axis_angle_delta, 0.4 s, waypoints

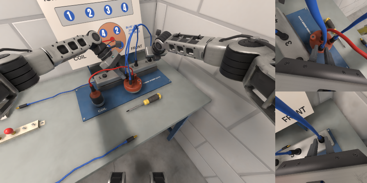R 708 -81 906, 60 16 -79, 24 -97 -1, 23. L 548 69 909, -17 -59 -79, -96 27 0, 21. Base. Head 0 50. Camera 117 0 1294, 64 0 -77, 0 -100 0

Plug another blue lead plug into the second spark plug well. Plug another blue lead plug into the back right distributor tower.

right position: -2.2 -0.6 3.5; rotation: -0.71 -0.13 0.69 0.4; gripper: 2.4
left position: 0.3 1.3 1.9; gripper: 2.4
head: 0.0 -0.2
